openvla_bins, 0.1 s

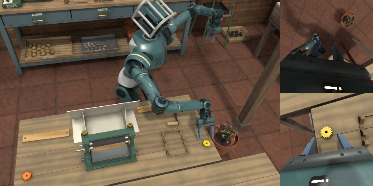R 419 271 1588, 10 97 22, -97 15 -20, 69. L 520 -400 1868, -5 68 73, 56 62 -55, 38. Base. Camera 1372, 5 -69 -73

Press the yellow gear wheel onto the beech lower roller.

128 128 128 128 128 128 159 128 128 128 128 128 128 88 128 128 128
